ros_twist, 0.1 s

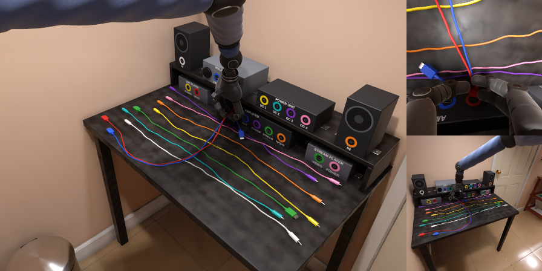R 689 -885 40, 17 -4 -98, 83 55 13, 7, tips 0 -19 160, 15 3 161, -15 17 161. Base. Camera -411 -650 775, 80 -10 -60, -12 -99 1

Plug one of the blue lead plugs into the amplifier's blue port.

twist: {linear: {x: 0.005, y: -0.005, z: -0.015}, angular: {x: 0.00, y: 0.00, z: 0.00}}
gripper: {position: 0.000}
thumb: {thumb_x: 0.000, thumb_y: 0.011, thumb_z: 0.000}
index: {index_x: 0.000, index_y: 0.000, index_z: 0.000}
middle: {middle_x: 0.000, middle_y: 0.000, middle_z: 0.000}
cmd_vel: {linear: {x: 0.000, y: 0.000}, angular: {z: 0.00}}
